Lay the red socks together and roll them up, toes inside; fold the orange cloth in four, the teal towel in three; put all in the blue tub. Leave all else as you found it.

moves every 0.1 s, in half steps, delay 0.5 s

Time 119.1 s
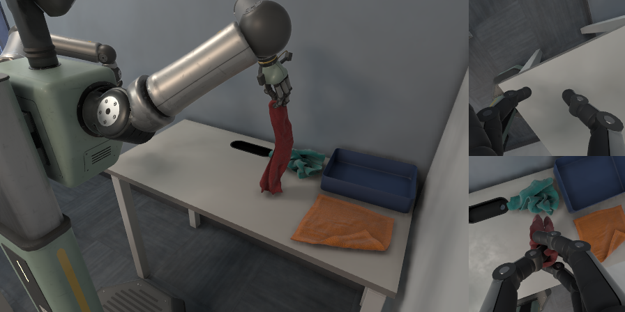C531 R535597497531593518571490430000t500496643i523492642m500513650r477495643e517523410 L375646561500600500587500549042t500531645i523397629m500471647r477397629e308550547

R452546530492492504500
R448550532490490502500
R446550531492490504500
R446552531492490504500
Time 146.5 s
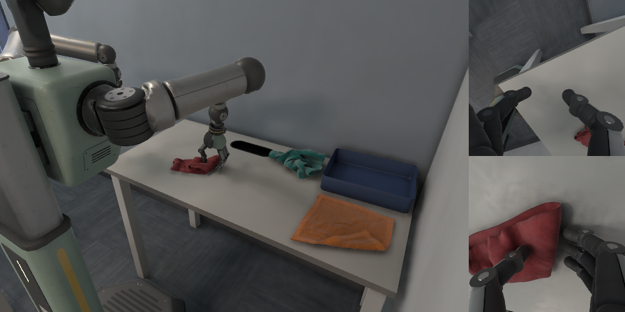C531 R476674526485599505594516470045t500468645i523531647m500531647r477531646e511562463 L375646561500600500587500549042t500531645i523397629m500471647r477397629e308550547

R498500499t500505500i500494500m500495500r500496500
R496500499t500505500
R496500499t500505500i500494500m500495500r500496500
R494500501t500505500i500494500m500495500r500496500
R494502501500500497500t500505500i500494500m500495500r500496500
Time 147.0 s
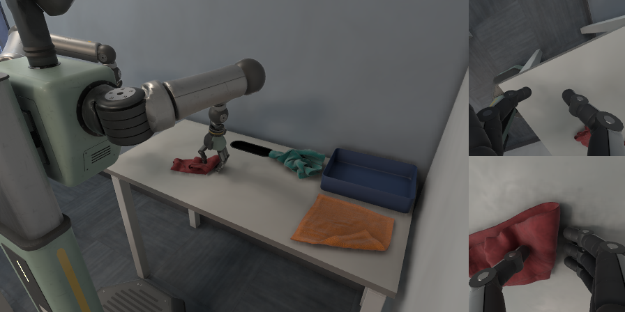C531 R476675526485599505594516470044t500468645i523530647m500530647r477531646e511563463 L375646561500600500587500549042t500531645i523397629m500471647r477397629e308550547

R493502499t500505500i500494500m500495500r500496500e490496512
R493502499t500505500i500494500m500495500r500496500
R492502501t500505500i500494500m500495500r500496500
R492504501t500505500i500494500m500495500r500496501
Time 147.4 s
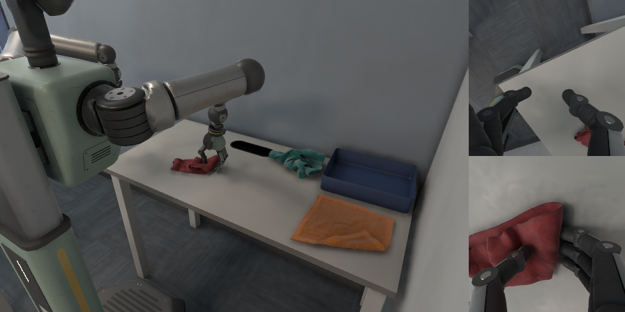C531 R475675526485599505594516470033t500473645i523523647m500524647r477526646e510563463 L375646561500600500587500549042t500531645i523397629m500471647r477397629e308550547

R493504499500500497500t500505500i500494499m500495500r500496500
R493504499t500505500i500494499m500494500r500495500
R493504499i500494500m500494500r500495500
R496506499t500504500i500494500m500494500r500495500
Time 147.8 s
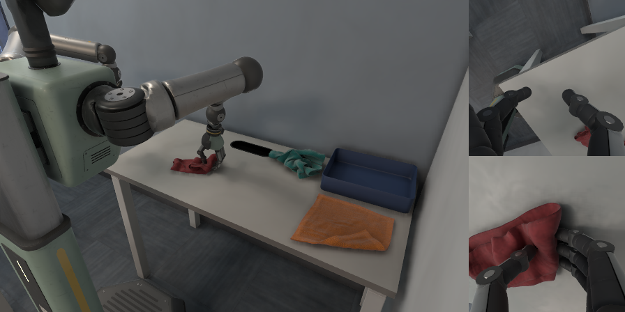C531 R473675527486599505594515470024t500477645i523517647m500519647r477522646e509562465 L375646561500600500587500549042t500531645i523397629m500471647r477397629e308550547

R497506497t500504501i500494500m500493500r500495500
Rt500499500i500493499m500493499r500494500
R497504497500500497500t500499500i500492499m500492499r500494500
R492492501496500489500i500492499m500496499r500494500
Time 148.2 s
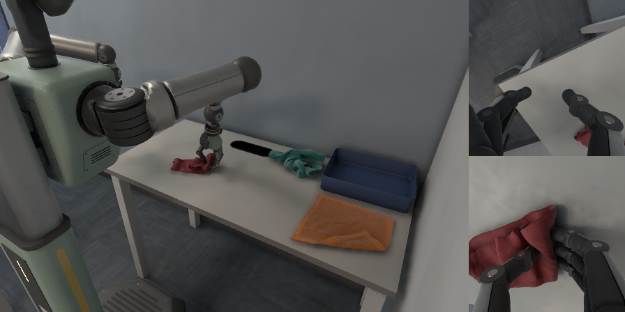C531 R472675527487599505594514470015t500482645i523512647m500515647r477518647e508562466 L375646561500600500587500549042t500531645i523397629m500471647r477397629e308550547

R483478502491500480500i500492499r500493500
R476466504489500473500r500493500
R475458505490500468500r500493499
R478458505491500470500m500499499r500492499
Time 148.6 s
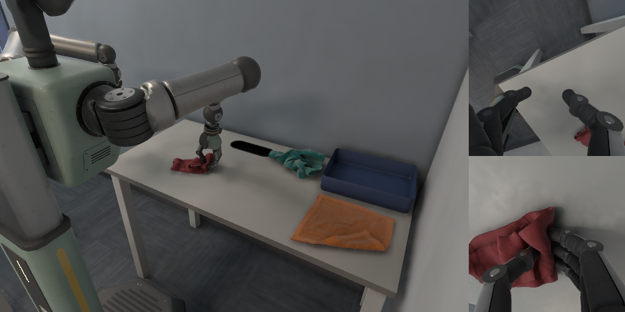C531 R471674527487599505594514470013t500481645i523508648m500511648r477513647e508562466 L375646561500600500587500549042t500531645i523397629m500471647r477397629e308550547

R483466504492500475500t500508497i500494497m500494497r500495497
R492482501496502486500t500515494i500491495m500490496r500493496
R498494496t500521491i500488494m500488495r500492495
R503498497500500500500
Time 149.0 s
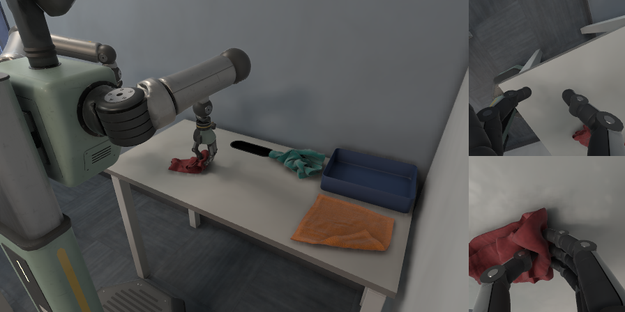C531 R468668528506600498595494470012t500480645i523503648m500510648r477506648e497556476 L375646561500600500587500549042t500531645i523397629m500471647r477397629e308550547

hold
Ri500492496
hold
hold
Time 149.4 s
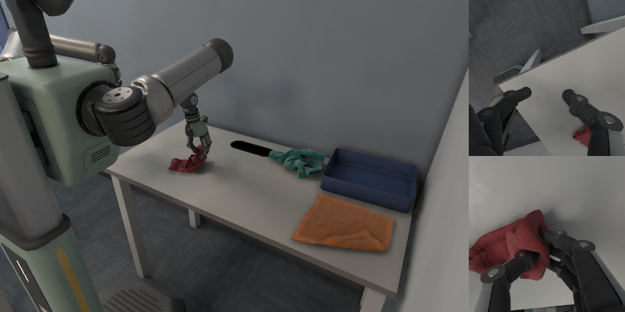C531 R465664529517598495593482469007t500483644i523499646m500508647r477501645e489553481 L375646561500600500587500549042t500531645i523397629m500471647r477397629e308550547

hold
R487496497497492487500
R473494498495486475500
R456492500491480467500e393494552
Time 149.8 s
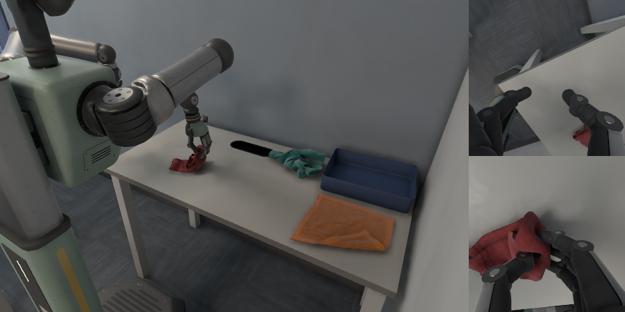C531 R466664529517598495594482470007t500484644i523498645m500508647r477500645e489553481 L375646561500600500587500549042t500531645i523397629m500471647r477397629e308550547

R448496501491476464500e369496553
R446504500494474469500e385506540
R450514498498476480500e416522527
R456522497498482490500t500516493
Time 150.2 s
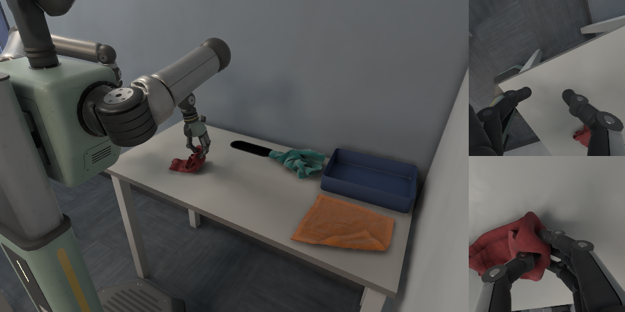C531 R463663529526596494593473475007t500484644i523498645m500509647r477500645e482552485 L375646561500600500587500549042t500531645i523397629m500471647r477397629e308550547

R456526497499486494500
R460524498500492497500
R466522498
R480512499
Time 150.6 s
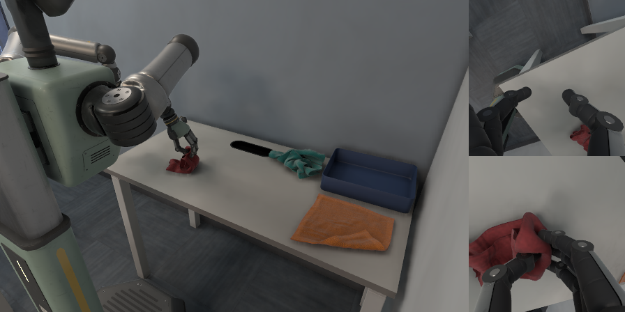C531 R452664530547588497588453493006t500485644i523498645m500509647r477500645e459553493 L375646561500600500587500549042t500531645i523397629m500471647r477397629e308550547

hold
hold
hold
R500500497
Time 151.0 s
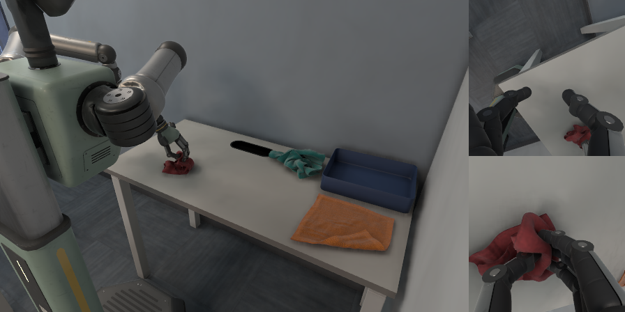C531 R444669530550587499587450499006t500485644i523498645m500509647r477500645e450558495 L375646561500600500587500549042t500531645i523397629m500471647r477397629e308550547

hold
hold
R511486499502482501500
R524470502502464501500
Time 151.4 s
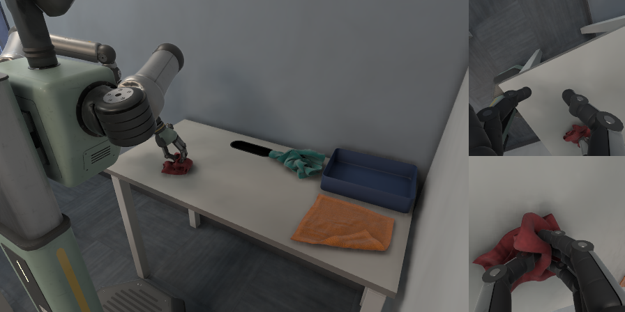C531 R443670530549587499587451499006t500485644i523498645m500509647r477500645e450558495 L375646561500600500587500549042t500531645i523397629m500471647r477397629e308550547

R544462513503452497500
R558466524506444492500e559464481
R567474535510444488500e565478481
R575482544511448483500e566498482
R576488546512452479500e554504485
R571490540513454475500e555512483
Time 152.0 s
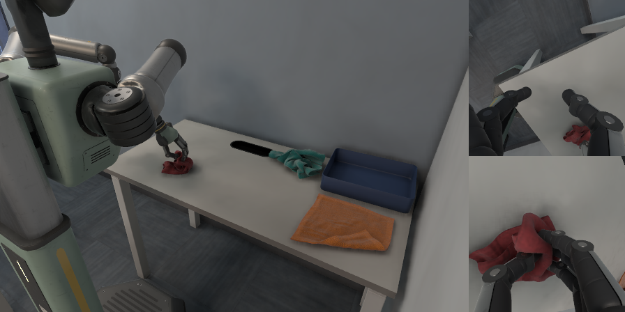C531 R448665532549587511585450518006t500485644i523498645m500509647r477500645e456551493 L375646561500600500587500549042t500531645i523397629m500471647r477397629e308550547

R540492517517466473500m500487495e520522498
R509500492521480471500e473532517
R480512474520490475500
R465522464514496483500
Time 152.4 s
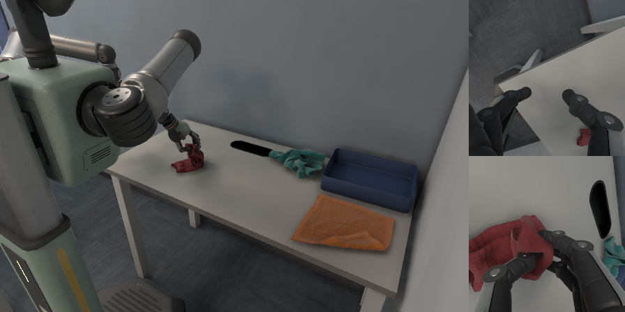C531 R463661542549579537566439544006t500485644i523498645m500509647r477500645e469548489 L375646561500600500587500549042t500531645i523397629m500471647r477397629e308550547

R464530462508500491500
R468534466
R473530467
R473524470
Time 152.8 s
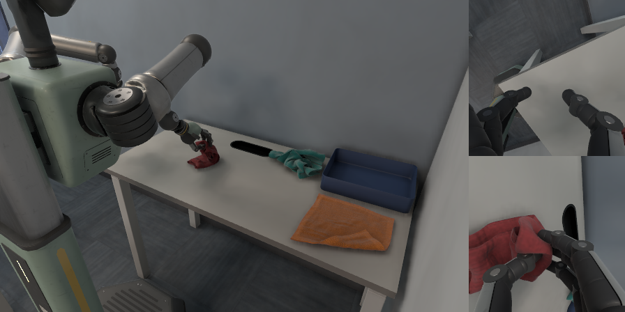C531 R467661542554563556544422544006t500486643i523498645m500510648r477500645e467554491 L375646561500600500587500549042t500531645i523397629m500471647r477397629e308550547

R482514480
hold
hold
hold
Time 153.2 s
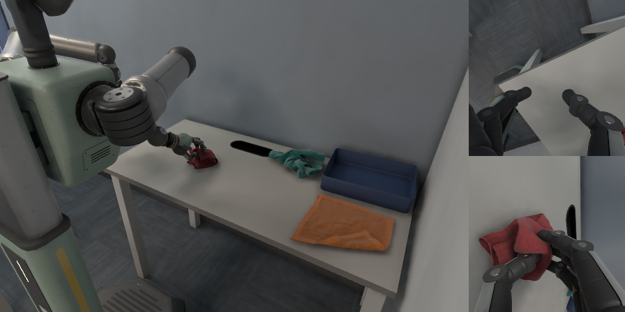C531 R459668535557559558541419542006t500486643i523498645m500510648r477500645e457563494 L375646561500600500587500549042t500531645i523397629m500471647r477397629e308550547

hold
hold
R503500497
hold
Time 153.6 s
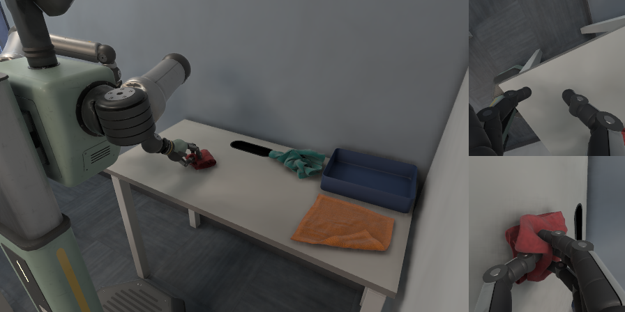C531 R457670533557559558541419542006t500486643i523498646m500510648r477500645e454566495 L375646561500600500587500549042t500531645i523397629m500471647r477397629e308550547

hold
R501498496
hold
hold
hold
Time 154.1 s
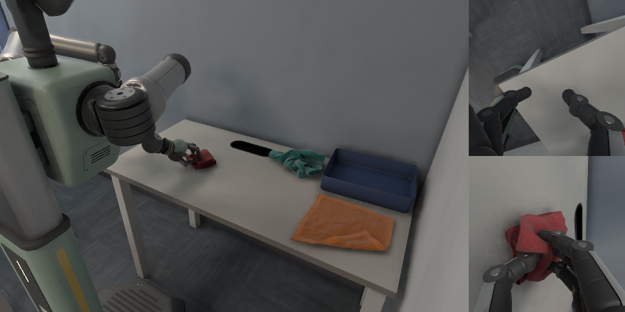C531 R458670533557559558541419542006t500486643i523498646m500510648r477500645e455566495 L375646561500600500587500549042t500531645i523397629m500471647r477397629e308550547

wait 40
R498498496494502508500
R495498493486504517500t500510496i500500498m500493496r500501499
R495496493484506523500t500498500i500514501m500505499r500514502
R492498494483506524500t500489501i500520501m500514499r500523502
R491496495480508525500t500486501i500525501m500514499r500522501
R492496494478508523500t500486501i500522500m500513499r500518500
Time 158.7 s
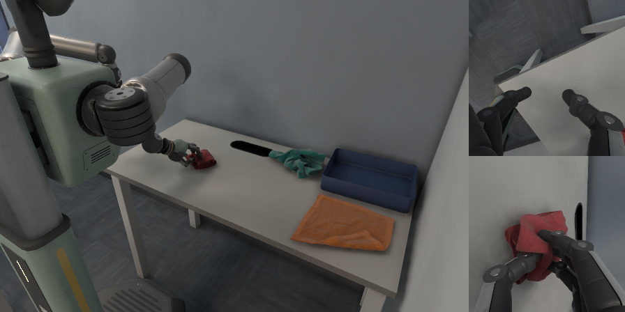C531 R457670533555563555545422544006t500486643i523498646m500510648r477500645e456565495 L375646561500600500587500549042t500531645i523397629m500471647r477397629e308550547

R494496495480508525500t500493501i500511500m500506500r500508500
R494496495480508525500t500499500i500502500m500501500r500501500
R492496491481506523500t500499500i500499500m500500501r500500501
R489494488482504522500
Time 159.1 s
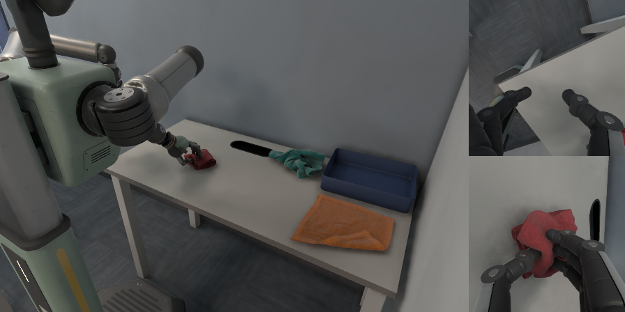C531 R455670531546578542559438551027t500477644i523519646m500522647r477521646e468558491 L375646561500600500587500549042t500531645i523397629m500471647r477397629e308550547

R486492489484502520500
R486490489484502520500t500498500i500502500m500502499r500501499
R492478491483500524500t500497500i500503500m500503499r500502499
R503462497480500528500i500503500
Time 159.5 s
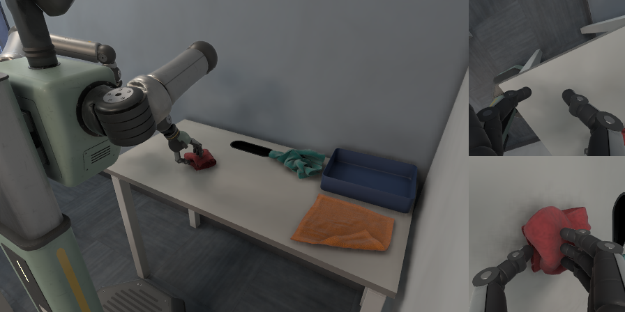C531 R453670530533590527571457556036t500473645i523526646m500526647r477526647e478555487 L375646561500600500587500549042t500531645i523397629m500471647r477397629e308550547

R521448512477500531500r500502500
R538444526479500529500
R557452541488500518500
R567464547
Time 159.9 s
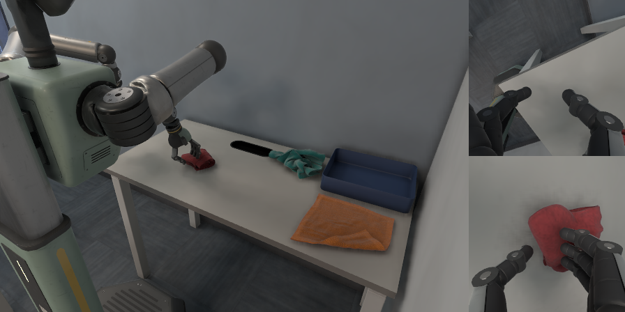C531 R451667528520597516576474559039t500471645i523527646m500527646r477527646e486554483 L375646561500600500587500549042t500531645i523397629m500471647r477397629e308550547

R559476541e490484502
R544482531e482478506
R521490515e485484506
R507496501e492492504
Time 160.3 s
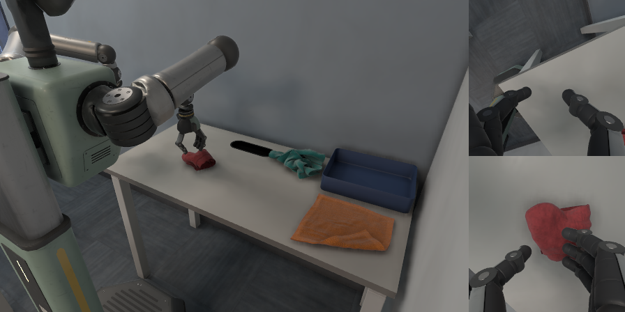C531 R458657534502600502579498561042t500469645i523529646m500529646r477529646e493549477 L375646561500600500587500549042t500531645i523397629m500471647r477397629e308550547

hold
hold
hold
hold
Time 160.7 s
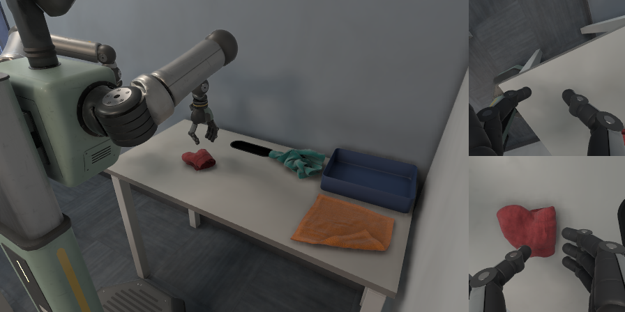C531 R467653541502600501579498561042t500469645i523529646m500529646r477529646e491545477 L375646561500600500587500549042t500531645i523397629m500471647r477397629e308550547

hold
L500504497500512500500
L500514497500524500500
L500524497500538500500
L501530498500550500500
L503532497500554500500
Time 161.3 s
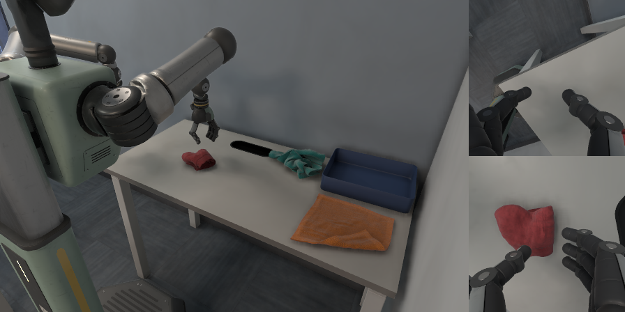C531 R467653541502600501579498561042t500469645i523529646m500529646r477529646e491545477 L375646561500600500587500549042t500531645i523397629m500471647r477397629e308550547

L501530496500552500500
L501524496501542498500
L500516497501530498500
L501506498500516500500
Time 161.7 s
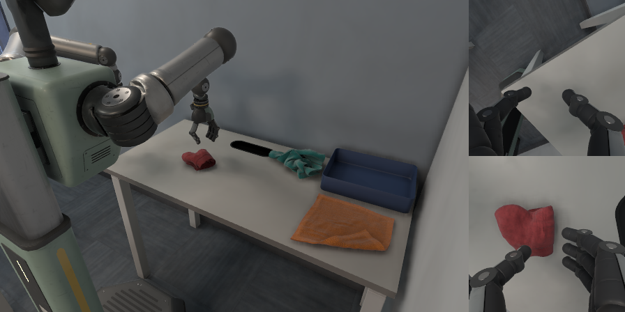C531 R467653541502600501579498561042t500469645i523529646m500529646r477529646e491545477 L375651561500600500597500523042t500531645i523397629m500471647r477397629e309552548

hold
hold
L500498497
hold
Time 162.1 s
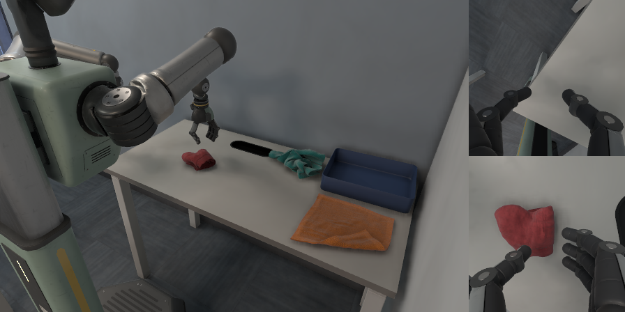C531 R467653541502600501579498561042t500469645i523529646m500529646r477529646e491545477 L375657561500600500600500494042t500531645i523397629m500471647r477397629e309554548

hold
L501498496
hold
L503496497
